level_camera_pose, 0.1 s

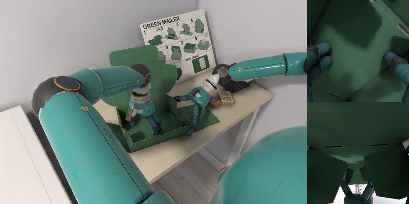R 99 592 621, -68 65 -34, 44 0 -90, 126, tips 0 -95 132, 12 80 143, -12 91 136. L -26 597 573, 5 100 5, -85 2 52, 84, tips 0 51 145, 12 -50 147, -12 -50 146. Base. Camera 617, 1 64 77, 100 -2 0
R525648405432565466544500410126t500500500i500500500m500500500 L494649393505600505415502552084t500500500i500500500m500500500 B500500500

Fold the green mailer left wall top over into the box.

R525648406432566467544500410126t500523512i500486504m500479510 L493652393508600503415505553088t500504500m500500501
